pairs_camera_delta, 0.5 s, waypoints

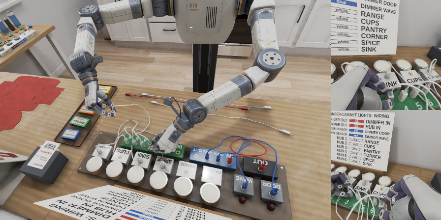R -214 9 718, 64 61 46, -27 75 -61, 2, tips 15 36 124, 16 59 125, 7 45 62, -10 43 56, -22 42 51. L -55 140 716, -62 34 71, 27 -75 60, 1, tips 15 -35 125, 17 -56 126, 7 -45 62, -10 -43 56, -22 -42 51. Base. Camera 1485, -12 -65 -75

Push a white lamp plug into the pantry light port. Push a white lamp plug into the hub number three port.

R: position x=-1 y=+2 z=+0 rotation rx=+0.1 ry=+0.0 rz=+0.0 grip=-2 thumb thumb_x=+1 thumb_y=+8 thumb_z=-2 index index_x=+1 index_y=-8 index_z=-2 middle middle_x=+0 middle_y=+0 middle_z=+1 ring ring_x=+0 ring_y=+0 ring_z=+1 little little_x=+1 little_y=-1 little_z=+1 | L: position x=+1 y=+8 z=+8 rotation rx=+0.2 ry=+0.3 rz=-0.3 grip=-1 thumb thumb_x=+0 thumb_y=-27 thumb_z=-11 index index_x=+4 index_y=+27 index_z=-13 middle middle_x=+0 middle_y=+0 middle_z=+0 ring ring_x=+0 ring_y=+0 ring_z=+0 little little_x=+1 little_y=+0 little_z=+0 | base forward=+0 left=+0 turn_left=+0.0
